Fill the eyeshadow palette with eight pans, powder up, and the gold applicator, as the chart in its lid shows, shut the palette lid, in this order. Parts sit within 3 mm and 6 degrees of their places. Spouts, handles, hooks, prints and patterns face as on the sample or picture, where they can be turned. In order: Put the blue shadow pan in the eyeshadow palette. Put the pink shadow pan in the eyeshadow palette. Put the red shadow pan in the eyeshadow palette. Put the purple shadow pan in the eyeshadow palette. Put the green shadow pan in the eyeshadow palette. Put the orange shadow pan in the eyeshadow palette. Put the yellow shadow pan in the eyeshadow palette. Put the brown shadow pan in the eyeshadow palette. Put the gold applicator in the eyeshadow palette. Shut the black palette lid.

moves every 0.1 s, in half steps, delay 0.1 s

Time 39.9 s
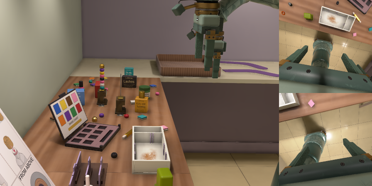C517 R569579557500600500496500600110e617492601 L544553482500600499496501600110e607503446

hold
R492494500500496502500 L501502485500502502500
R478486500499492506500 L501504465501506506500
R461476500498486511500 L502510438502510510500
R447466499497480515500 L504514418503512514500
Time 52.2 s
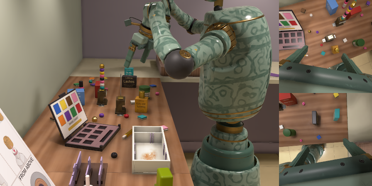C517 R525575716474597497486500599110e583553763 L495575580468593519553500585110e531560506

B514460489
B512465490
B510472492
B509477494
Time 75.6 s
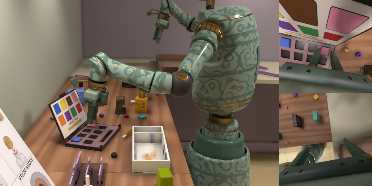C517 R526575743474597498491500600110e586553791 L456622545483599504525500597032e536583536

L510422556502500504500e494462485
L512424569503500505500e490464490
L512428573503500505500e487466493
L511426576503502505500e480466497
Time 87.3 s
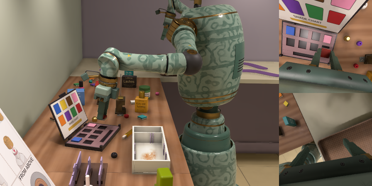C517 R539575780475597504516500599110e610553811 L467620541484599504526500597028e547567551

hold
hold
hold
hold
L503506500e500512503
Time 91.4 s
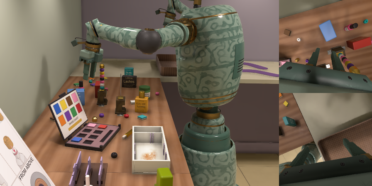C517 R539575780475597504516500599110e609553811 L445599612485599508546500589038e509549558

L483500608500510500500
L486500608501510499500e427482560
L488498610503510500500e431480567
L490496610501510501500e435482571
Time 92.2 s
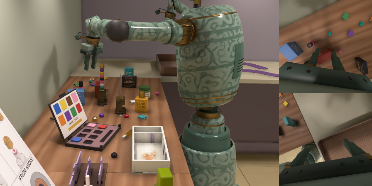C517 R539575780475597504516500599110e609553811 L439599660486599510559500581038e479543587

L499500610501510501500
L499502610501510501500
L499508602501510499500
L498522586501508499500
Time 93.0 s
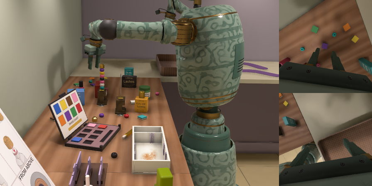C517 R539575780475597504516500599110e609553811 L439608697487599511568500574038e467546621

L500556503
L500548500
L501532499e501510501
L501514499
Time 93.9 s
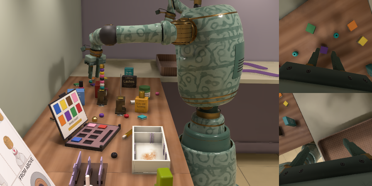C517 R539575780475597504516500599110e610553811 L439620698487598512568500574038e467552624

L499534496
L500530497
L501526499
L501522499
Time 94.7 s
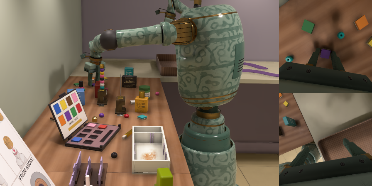C517 R539575780475597504516500599110e610553811 L438630697487599512568500573038e468558624

hold
hold
hold
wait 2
L500474500
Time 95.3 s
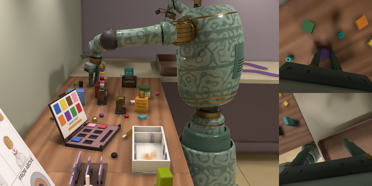C517 R539575780475597504516500599110e610553811 L438630697487599512568500573028e468558624

L500448500
L501420499
L502402496
L498398480
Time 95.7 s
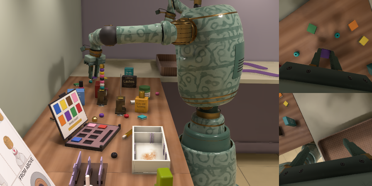C517 R539575780475597504516500599110e610553811 L438617696487598512568500573028e468553623

L494406459
L490432430500496500500
L486460406500490500500
L485484393499490499500
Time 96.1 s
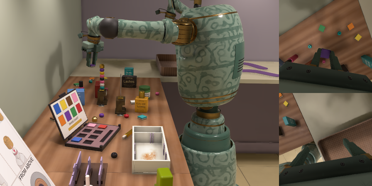C517 R539575780475597504516500599110e610553811 L436600685487598512567500575028e469543613

L484494389499490499500
L488500388500490500500
L493500387500492500500
L498500387499492499500
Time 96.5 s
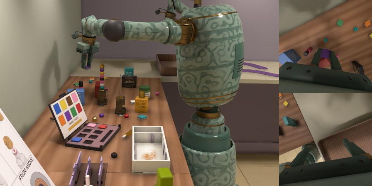C517 R539575780475597504516500599110e610553811 L434599662486598511561500579028e475544594

L503500388499490499500
L510500390500490500500
L515500393500492500500
L519498392499492499500
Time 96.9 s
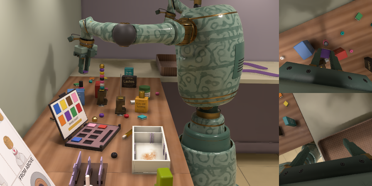C517 R539575780475597504516500599110e610553811 L435599637485598510556499583028e486546577

L522500392499490499500
L525500392500490500500
L525500392500492500500
L524498393497492500500e568512456
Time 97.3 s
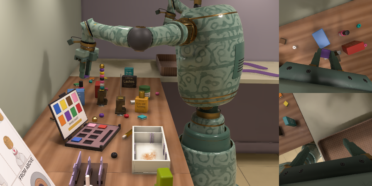C517 R539575780475597504516500599110e610553811 L440599614485598510550499587028e501548563

L522498392497492500500e566516463
L524500393499492499500e566516468
L525498392500490500500e566514474
L525500392500490500500e560514479
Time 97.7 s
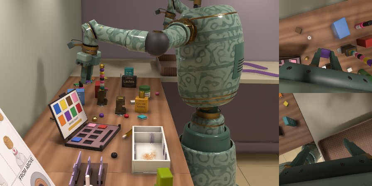C517 R539575780475597504516500599110e609553811 L445599591485598508545500589028e516551555

L524500393500490500500e554514485
L524500393499492499500e551512488
L524498393497492500500e541510492
L522498392499490501500e533508494
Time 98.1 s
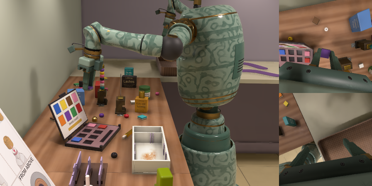C517 R539575780475597504516500599110e609553811 L450599567484598507539499592028e528554551

L524500390499490501500e528508495
L524500393500492500500e523510498
L525500392500492500500e513510499
L522502395497490500500
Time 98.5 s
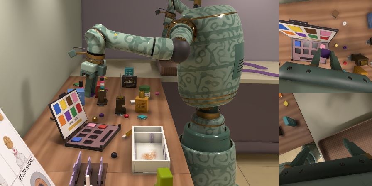C517 R539575780474597504516500599110e609553811 L456599544484598507533499595028e535556550

L521508399497490500500
L517520419497492500500
L512532442497494500500
L507540463
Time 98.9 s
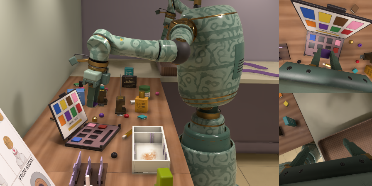C517 R539575780474597504516500599110e609553811 L460602525484599505527499596028e535557550

Re499500499 L504542477e497520503
L502544487
L502548493
L502550496
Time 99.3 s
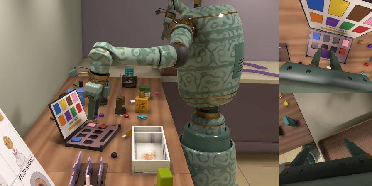C517 R539575780475597504516500599110e609553811 L461612520484599505526500597028e534560551

L500548500
L500544500
L501536499
L501520501
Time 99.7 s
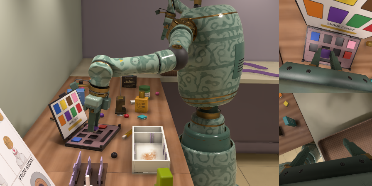C517 R539575780475597504516500599110e609553811 L461623520484599504526500597028e534563551

L501506501
hold
hold
L501502499e500512503
L504508499e503514503
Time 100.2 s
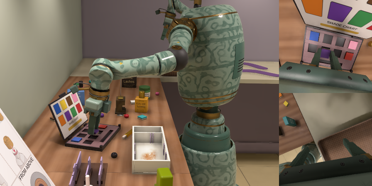C517 R539575780475597504516500599110e609553811 L461624520484599504526500597028e534563551

L503510500e504504502
L500508500
L497506500501500501500
L497506500
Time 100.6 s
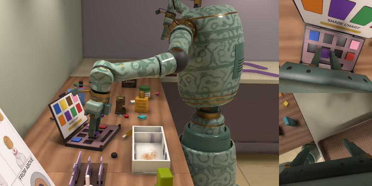C517 R539575780475597504516500599110e609553811 L462626520484599504526500597028e534565552

L500508500
L500508500
hold
hold
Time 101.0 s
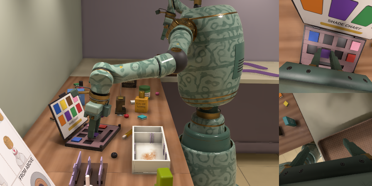C517 R539575780475597504516500599110e609553811 L461628520483598505526500597028e533566552

hold
hold
L503500500500500500510
L503500500500500500504
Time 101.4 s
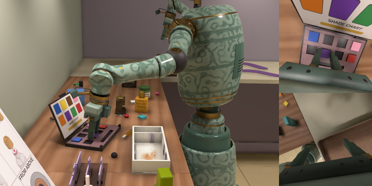C517 R539575780475597504516500599110e609553811 L461628520483598505526500597030e533566552

L501496499
L500480500
L499458501
L501434501
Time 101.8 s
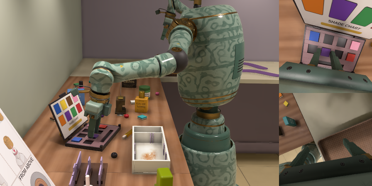C517 R539575780475597504516500599110e609553811 L461625520483598505526500597032e534565552

L500414500499500499506e500474494
L500400503e497472494
L497396508
L493404531500504500500
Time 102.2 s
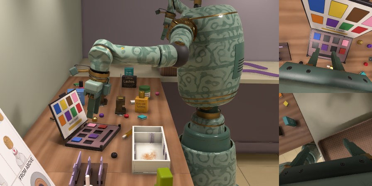C517 R539575780475597504516500599110e609553811 L461606520483598504526500597038e534560551

L487420556500506500500
L480448581501510499500
L475476600501512499500e494492500
L474492609501512499500e493498501
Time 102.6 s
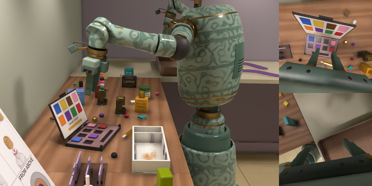C517 R539575780475597504516500599110e609553811 L458592534484599505531500595038e535553550

L475498608501512499500e486496502
L475502608503512500500e479496503
L472502611503514500500e474494505
L474500609500514500500e463492507
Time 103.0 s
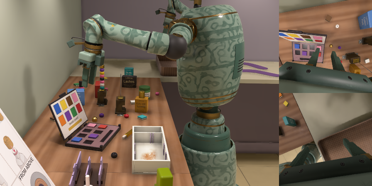C517 R539575780475597504516500599110e609553811 L452591557484598507539500592038e532552550

L475500608500512500500e457492510
L475500608503512500500
L473500609503512500500
L475498608501512499500
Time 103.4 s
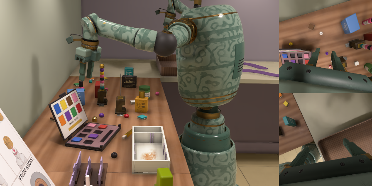C517 R539575780475597504516500599110e609553811 L446591580485599508547500588038e523550552

L475498608500512500500
L475500605501512501500
L474500607501512501500
L475500605501512501500
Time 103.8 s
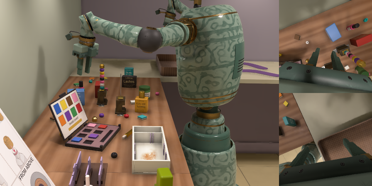C517 R539575780475597504516500599110e609553811 L440591603486599509555500583038e509548558

L475498605500512500500
L474498607501512499500
L474498607503512500500e431490561
L475498605501512501500e438486563
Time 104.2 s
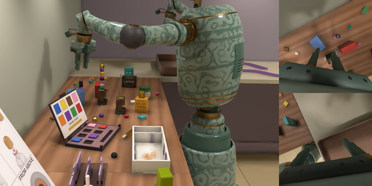C517 R539575780475597504516500599110e609553811 L434591626487599511562500578038e494547569

L475498605501512501500
L475500605500512500500
L474500607501512501500
L475498605501512501500
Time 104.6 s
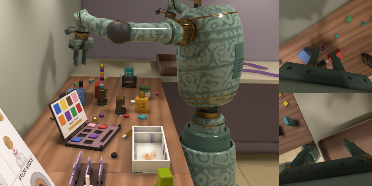C517 R539575780475597504516500599110e609553811 L428591650488599512569500572038e480544584

L474498604501512501500
L474498604501512501500
L474500604501514501500
L474502604500514503500
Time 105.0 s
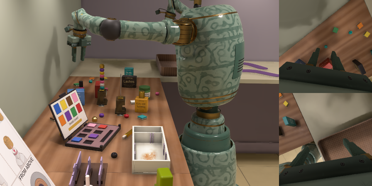C517 R539575780475597504516500599110e609553811 L423591673489599513576499566038e471544604

L475508602500512503500
L480520581501510501500
L485534560501508501500
L489544538
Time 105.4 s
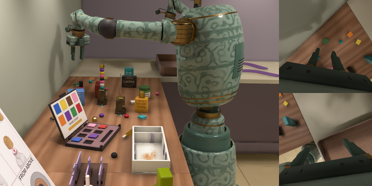C517 R539575780475597504516500599110e609553811 L418595693490599514581500559038e467545626

L492552521
L495556510
L497558503
L499558499e501524501
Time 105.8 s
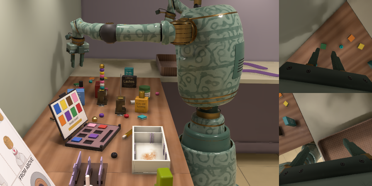C517 R539575780475597504516500599110e609553811 L416606698490599514582500558038e467551633

L501556499e501522501
L501550499
L501542499
L500522500
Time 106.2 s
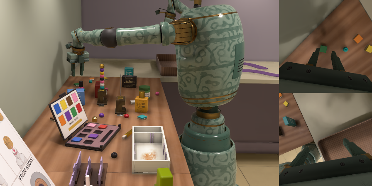C517 R539575780475597504516500599110e609553811 L416618697490598514582500558038e468556634

hold
hold
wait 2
L497514494
L496530493500498500500
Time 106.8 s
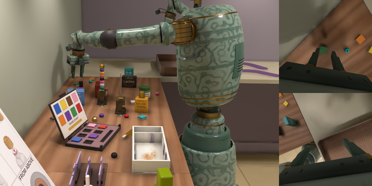C517 R539575780475597504516500599110e609553811 L416620697490598514582500558038e468558635

L496534493
L497528497
L499522499
L500520497
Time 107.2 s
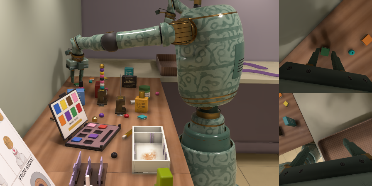C517 R539575780475597504516500599110e609553811 L415626696490598514581500558038e469561635

L501512499
hold
hold
L501500499500500500485
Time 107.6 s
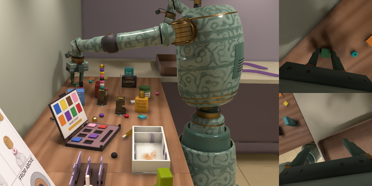C517 R539575780475597504516500599110e609553811 L415629696490598514581500559038e469563636

hold
hold
hold
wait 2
L500476500
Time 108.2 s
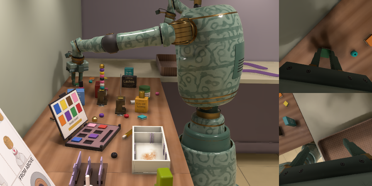C517 R539575780475597504516500599110e609553811 L415629696490598514581500559028e469563636

L500450500
L500422500
L502406496
L503398483e494444473
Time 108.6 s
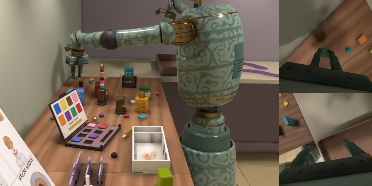C517 R539575780475597504516500599110e609553811 L415617696489598514581500559028e468559634

L511408465499498499500
L521430437499492499500
L526458413500488500500
L529482399501488499500
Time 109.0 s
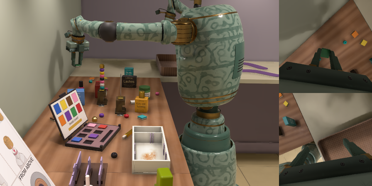C517 R539575780475597504516500599110e609553811 L418600686488598514579501562028e467548624

L531496395500488497500
L531500395499488499500
L532500394499488499500
L532500394499488499500
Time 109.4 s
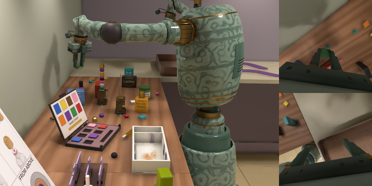C517 R539575780475597504516500599110e610553811 L425598664487598513573500568028e472547601

L531500395499486499500
L531502395499486499500
L531502395500488497500
L531500395500488497500
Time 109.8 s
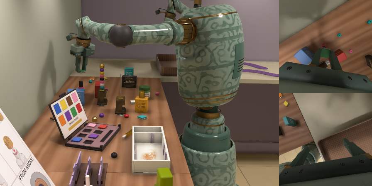C517 R539575780475597504516500599110e609553811 L431599642486598512566500575028e482547581

L531500395500488500500
L532500394500488500500
L532500396499488499500
L530500398499488499500
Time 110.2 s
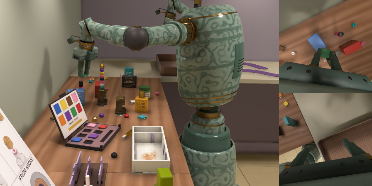C517 R539575780475597504516500599110e609553811 L438598619486598511559500581028e497548566

L529500399499486499500
L530500398500486500500e571506461
L529500396500488500500e569510468
L529500396500488500500
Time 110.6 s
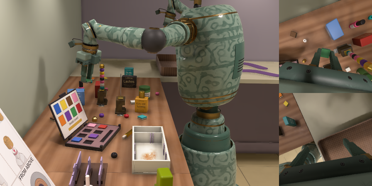C517 R539575780475597504516500599110e609553811 L444599597485598510551499586028e513548556

L531500395499488499500
L532500396497488500500
L530498398499488501500e558508486
L529498396500488500500e551510490
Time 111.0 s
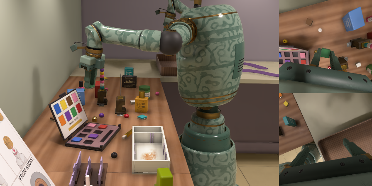C517 R539575780475597504516500599110e609553811 L451599575484598508543500590028e527549551

L528500398499488499500e546508493
L530500398499488499500e537506496
L530500398500486500500e533506497
L529504402499486501500e526508498
